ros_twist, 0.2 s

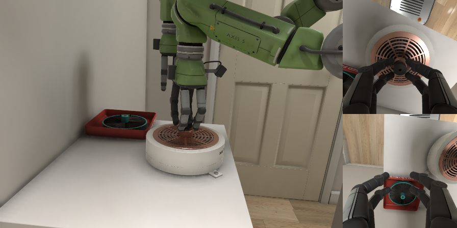R 485 -234 143, 0 0 -100, 0 100 0, 44, tips 19 -30 147, 18 30 147, -18 30 147, -18 -30 146. L 450 -21 94, 0 0 -100, -23 97 0, 24, tips 18 20 147, 18 -20 147, -18 -20 147, -18 20 147. Base. Camera 515 586 298, -5 -96 -29, -100 3 5

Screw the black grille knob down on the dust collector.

right_twist: {linear: {x: 0.000, y: 0.000, z: 0.000}, angular: {x: 0.00, y: 0.00, z: 0.00}}
right_gripper: {position: 0.044}
right_thumb: {thumb_x: 0.000, thumb_y: 0.000, thumb_z: 0.000}
right_index: {index_x: 0.000, index_y: 0.000, index_z: 0.000}
right_middle: {middle_x: 0.000, middle_y: 0.000, middle_z: 0.000}
right_ring: {ring_x: 0.000, ring_y: 0.000, ring_z: 0.000}
left_twist: {linear: {x: 0.000, y: 0.000, z: 0.000}, angular: {x: 0.01, y: 0.00, z: 2.04}}
left_gripper: {position: 0.024}
left_thumb: {thumb_x: 0.000, thumb_y: 0.000, thumb_z: 0.000}
left_index: {index_x: 0.000, index_y: 0.000, index_z: 0.000}
left_middle: {middle_x: 0.000, middle_y: 0.000, middle_z: 0.000}
left_ring: {ring_x: 0.000, ring_y: 0.000, ring_z: 0.000}
cmd_vel: {linear: {x: 0.000, y: 0.000}, angular: {z: 0.00}}
